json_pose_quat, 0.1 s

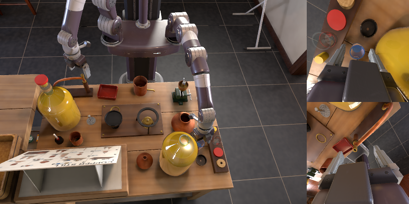R 298 -353 904, 0 0 -100, -57 -82 0, 94. L 681 257 760, 24 8 -97, 31 -95 0, 73. Base. Camera 1039 -84 1813, -50 9 -86, 9 99 6
{"right": {"position": [0.298, -0.353, 0.904], "rotation": [0.002, -0.955, 0.297, 0.003], "gripper": 0.094}, "left": {"position": [0.681, 0.257, 0.760], "rotation": [0.018, -0.979, -0.157, -0.125], "gripper": 0.073}, "base": [0.000, 0.000, 0.000]}

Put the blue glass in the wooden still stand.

{"left": {"position": [0.681, 0.256, 0.743], "rotation": [0.019, -0.979, -0.157, -0.127]}}
